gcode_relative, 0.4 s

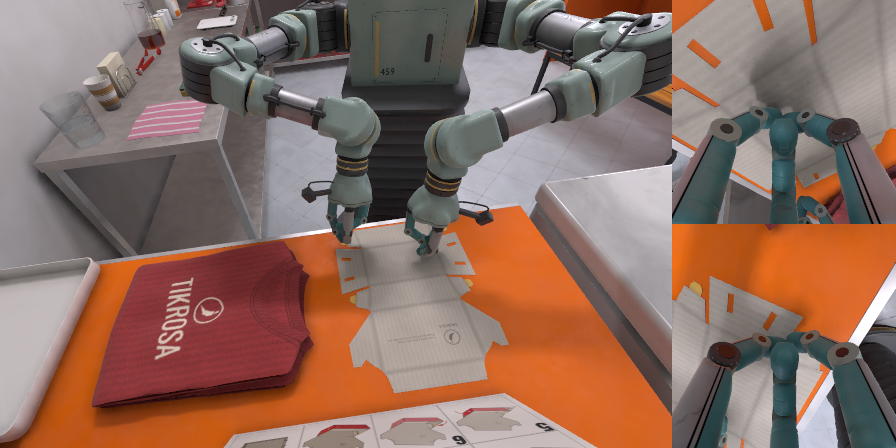R 505 -115 35, 34 -7 -94, -94 -8 -33, 7, tips 0 -5 142, 9 6 147, 17 -9 108. L 517 37 25, 17 -13 -98, 96 25 14, 7, tips 0 5 142, 9 -5 147, 17 10 108. Base. Camera 943 -43 571, -66 -14 -74, -12 99 -8

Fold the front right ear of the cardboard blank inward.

T1 G91 G1 X-0.3 Y1.0 Z-0.3 A0.0 B0.0 C0.0 S6.6
T2 G91 G1 X-0.2 Y-0.1 Z-13.5 A0.0 B0.0 C0.0 S5.8
